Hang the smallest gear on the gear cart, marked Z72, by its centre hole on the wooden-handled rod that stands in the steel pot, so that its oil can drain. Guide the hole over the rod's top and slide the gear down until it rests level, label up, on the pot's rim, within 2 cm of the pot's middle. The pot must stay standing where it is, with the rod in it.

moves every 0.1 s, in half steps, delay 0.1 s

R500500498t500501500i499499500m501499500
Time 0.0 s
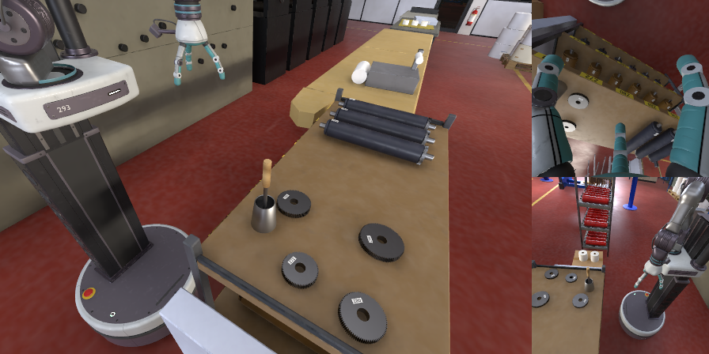C540 R455555419501600500550500586119t500431623i559534623m441534623e415461403

Rt500506500i493496501m504498500
Ri480488505m504497500
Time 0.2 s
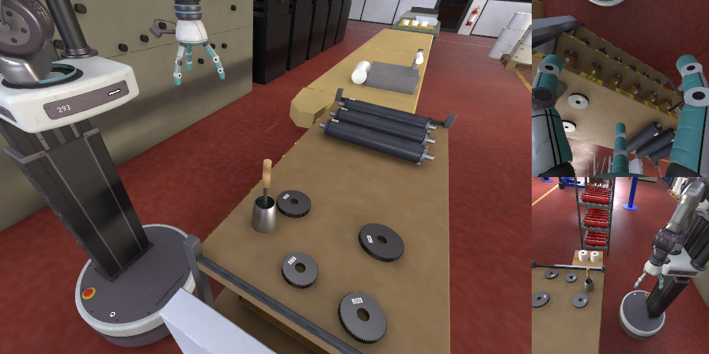C540 R455555419500600500550500586119t500432623i558534623m442534623e415461403

Ri476486504m503498500
Ri476486502
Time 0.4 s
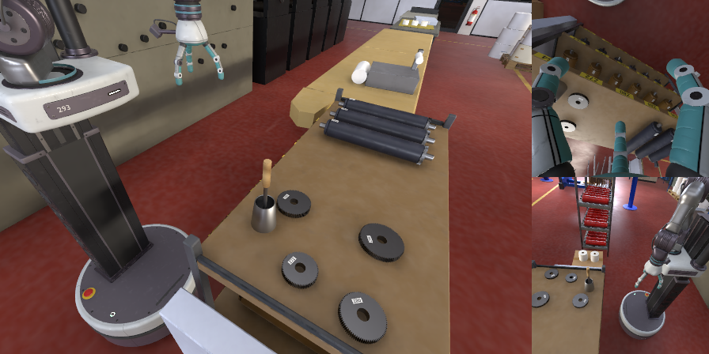C540 R455555419500600500550500586107t500437623i547527626m445532624e415461403

Ri476486499
Ri477487496
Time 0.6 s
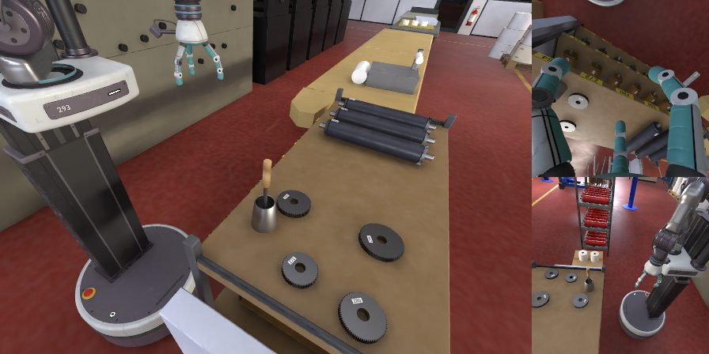C540 R455555419500600500550500586095t500438623i533519628m446531624e415461403

Ri478487493
Ri479488490
